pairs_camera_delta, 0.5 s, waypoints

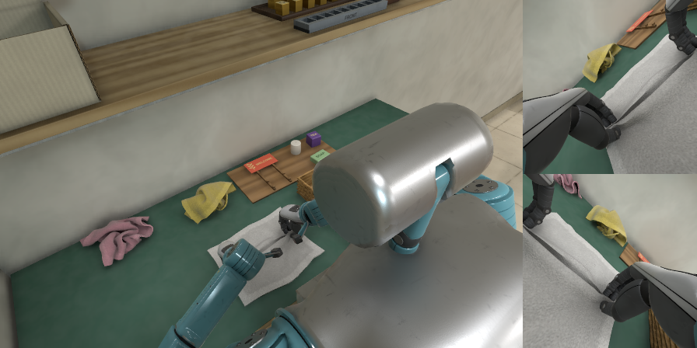R 89 180 964, 5 74 68, -58 -53 62, 9, tips 15 40 122, 21 62 125, 4 65 125. L -74 263 884, 5 73 68, 58 53 -62, 10, tips 17 -38 122, 20 -62 124, 4 -64 124. Base. Camera 794, -6 -75 -66

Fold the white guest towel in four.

R: position x=+1 y=-9 z=-9 rotation rx=-0.1 ry=+0.5 rz=+0.3 grip=-8 thumb thumb_x=+2 thumb_y=+12 thumb_z=-4 index index_x=+0 index_y=-11 index_z=-3 middle middle_x=+0 middle_y=-6 middle_z=-2 | L: position x=-1 y=-11 z=-10 rotation rx=-0.1 ry=+0.4 rz=+0.3 grip=-10 thumb thumb_x=+0 thumb_y=-13 thumb_z=-4 index index_x=+0 index_y=+10 index_z=-3 middle middle_x=+0 middle_y=+4 middle_z=-1 | base forward=+0 left=+0 turn_left=+0.0
